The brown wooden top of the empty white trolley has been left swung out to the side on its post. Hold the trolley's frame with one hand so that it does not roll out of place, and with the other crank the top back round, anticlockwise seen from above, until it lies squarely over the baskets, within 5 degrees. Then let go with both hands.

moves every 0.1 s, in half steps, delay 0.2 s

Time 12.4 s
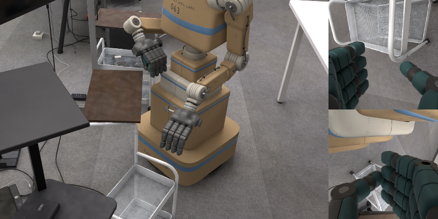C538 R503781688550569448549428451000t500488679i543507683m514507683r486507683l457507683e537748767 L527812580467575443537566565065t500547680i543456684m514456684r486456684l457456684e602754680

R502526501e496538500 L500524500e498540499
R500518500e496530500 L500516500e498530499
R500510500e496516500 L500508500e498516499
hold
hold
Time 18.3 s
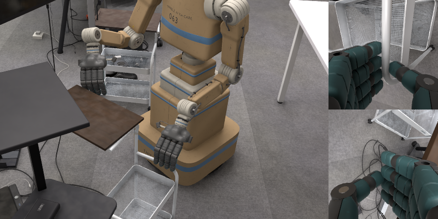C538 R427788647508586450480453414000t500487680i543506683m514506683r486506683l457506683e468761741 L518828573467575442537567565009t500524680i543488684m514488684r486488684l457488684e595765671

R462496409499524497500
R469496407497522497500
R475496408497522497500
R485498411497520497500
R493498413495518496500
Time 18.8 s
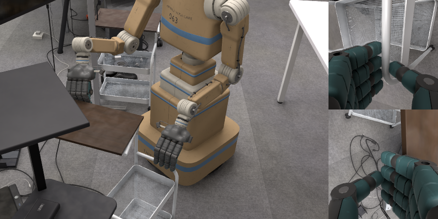C538 R416788622501586449459454421000t500487680i543506683m514506683r486506683l457506683e463756718 L518828573467575442537567565009t500524680i543488684m514488684r486488684l457488684e595765671

R500498416495516496500
R504498417494512498500
R509498420493510497500
R516498420493508495500
R522498420493506495500
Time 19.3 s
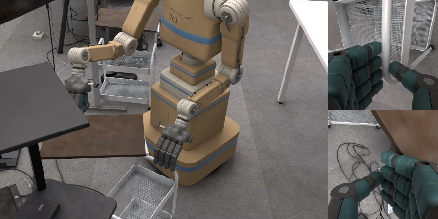C538 R415789601498585447447454429000t500487680i543506683m514506683r486506683l457506683e463750704 L518828573467575442537567565009t500524680i543488684m514488684r486488684l457488684e595765671

R527498420493504497500
R533498425493504495500
R539498427493502495500
R543498431492500494500
R546498437492500494500
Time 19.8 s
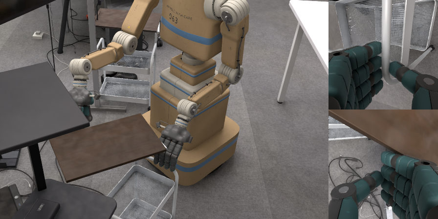C538 R422789577500582443441454434000t500487680i543506683m514506683r486506683l457506683e464738686 L518828573467575442537567565009t500524680i543488684m514488684r486488684l457488684e595765671

R547498444493498495500
R548498453493498495500
R546498463493498495500
R541498469493498495500
R537498474
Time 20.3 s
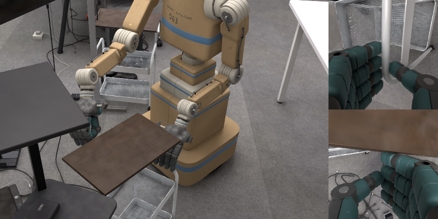C538 R433790562504579439439454436000t500487680i543506683m514506683r486506683l457506683e466731678 L518828573467575442536567565009t500523680i543488684m514488684r486488684l457488684e595765671

R534498481495500496500
R528496485
R522496489496498498500
R518494494496498498500
R511496500
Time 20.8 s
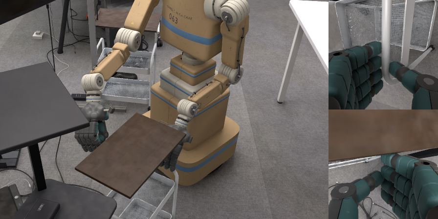C538 R442791555507577436438453437000t500487680i543506683m514506683r486506683l457506683e469727674 L518828573467575442536567565009t500523680i543488684m514488684r486488684l457488684e595765671

R506496500
hold
hold
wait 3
R501492507
R501492509
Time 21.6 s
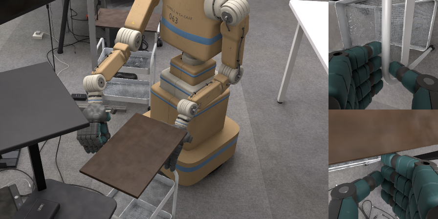C538 R443791554508576435438453437000t500487680i543506683m514506683r486506683l457506683e469726673 L518828573467575442536567565009t500523680i543488684m514488684r486488684l457488684e595765671

hold
hold
hold
R495494507t500497502i500504502m500504502r500504502l500504502 Lt500493497i500504498m500504498r500504498l500503498
R488494514t500471509i500530508m500523508r500523508l500530508 L499496502t500499500i500501500m500501500r500501500l500501500
R475492524t500441508i500557508m500557508r500557508l500557508 L504492506t500501500i500499500m500499500r500499500l500499500
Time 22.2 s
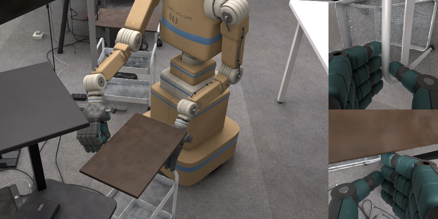C538 R443790555508576435438453437000t500487680i543507683m514507683r486507683l457507683e469727673 L518828573467575442536567565009t500524680i543488684m514488684r486488684l457488684e595765671

R465488533t500427501i500566502m500566502r500566502l500566502 L510484513t500501500i500498500m500498500r500498500l500498500
R457478547t500440495i500562493m500562493r500562493l500562493 L526474521t500502500i500498500m500498500r500498500l500498500
R454470559t500462492i500538492m500538492r500538492l500538492 L545470527t500503500i500498500m500498500r500498500l500498500
R460460566t500477492i500520494m500520494r500520494l500520494 L568474524t500508500i500490500m500490500r500490500l500490500
R468452567 L588480517t500513500i500485499m500485499r500485499l500485499
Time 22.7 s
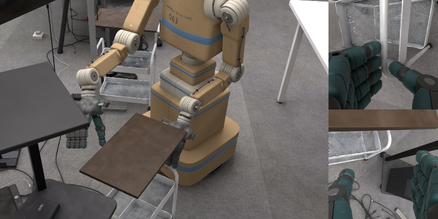C538 R433786565508576435438453437144t500416686i543586686m514586686r486586686l457586686e466735682 L523824577467575442537566565015t500526680i543485684m514485684r486485684l457485684e599764677

R477448566 L600486509t500517500i500480499m500480499r500480499l500480499
R484444565 L602492503t500519500i500483500m500483500r500483500l500483500
R491442563t500498499 L603496497t500520500i500481500m500481500r500481500l500481500
R496442561 L599500496t500521500i500481500m500481500r500481500l500481500
R501448550 L583500493t500521500i500480500m500480500r500480500l500480500
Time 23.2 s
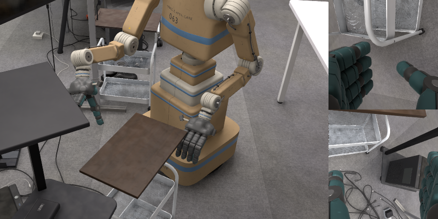C538 R427772583507576435438452438156t500404681i543593684m514593684r486593684l457593684e464744693 L550821579467575443537566565058t500546681i543461684m514461684r486461684l457461684e626755677

R503458540 L565498494t500522500i500481500m500481500r500481500l500481500
R502472527 L545498495t500522500i500481500m500481500r500481500l500481500
R502482516 L529498499t500521500i500481500m500481500r500481500l500481500
R501490507 L511498500t500520500i500483500m500483500r500483500l500483500
Lt500521499i500482499m500482499r500482499l500482499
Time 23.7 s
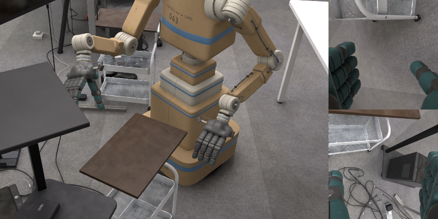C538 R427763592508576435438453437156t500404680i543593684m514593684r486593684l457593684e463746698 L565822577466575443537566565116t500574681i543432684m514432684r486432684l457432684e642745672

Li500487500m500487500r500487500l500487500
L500496500t500509500i500486500m500486500r500486500l500486500
Lt500505500i500491500m500491500r500491500l500491500
hold
L501496503
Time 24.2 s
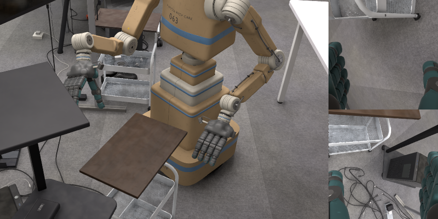C538 R427763592508576435438453437156t500404680i543593684m514593684r486593684l457593684e462746698 L566822577467575443537566565156t500595681i543409684m514409684r486409684l457409684e642745672

R500498500
L501496503
hold
hold
hold
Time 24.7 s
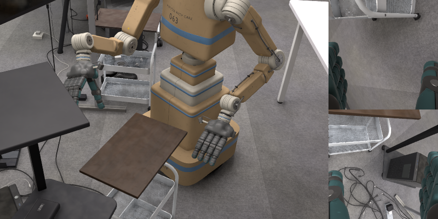C538 R427763592508576435438453437156t500404680i543593684m514593684r486593684l457593684e462746698 L566822577467575443537566565156t500596681i543407684m514407684r486407684l457407684e642745672

hold
hold
hold
hold
hold
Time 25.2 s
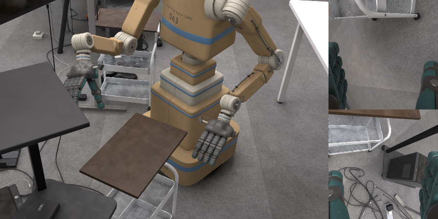C538 R427763592508576435438453437156t500404680i543593684m514593684r486593684l457593684e462746698 L566822577467575443537566565156t500596681i543407684m514407684r486407684l457407684e642745672

hold
hold
hold
hold
hold
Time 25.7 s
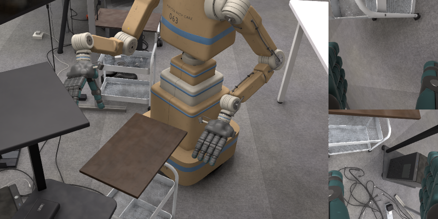C538 R427763592508576435438453437156t500404680i543593684m514593684r486593684l457593684e462746698 L566822577467575443537566565156t500596681i543407684m514407684r486407684l457407684e642745672

done
